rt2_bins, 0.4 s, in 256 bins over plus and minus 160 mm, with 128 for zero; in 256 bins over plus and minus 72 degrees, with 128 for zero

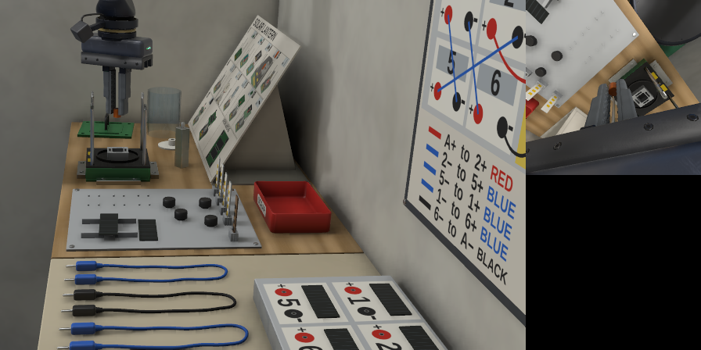R 437 -77 953, 1 -1 -100, -91 42 -1, 12. Base. Camera 425 -1413 1283, 19 93 -31, 98 -18 7

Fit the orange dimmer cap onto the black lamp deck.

0 98 193 121 128 128 112 255 128 128 128
